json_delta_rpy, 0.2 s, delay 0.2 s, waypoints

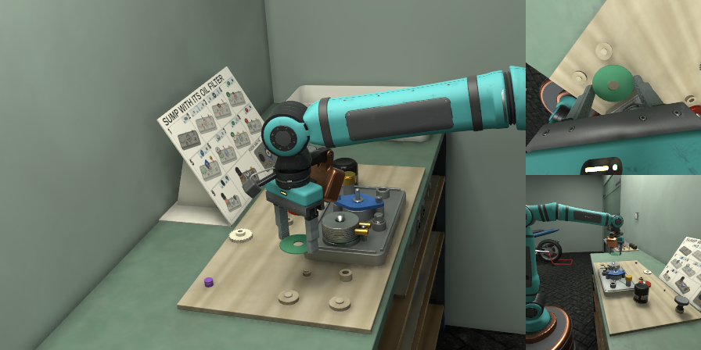R 657 0 119, 0 0 -100, 80 -60 0, 70. Camera 385 1150 788, 25 -88 -41, -97 -23 -10

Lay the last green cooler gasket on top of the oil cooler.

{"arm": {"position": {"x": -45.7, "y": -107.8, "z": 13.0}, "rotation": {"roll": -0.1, "pitch": 0.0, "yaw": 0.1}, "grip": 0.54}}
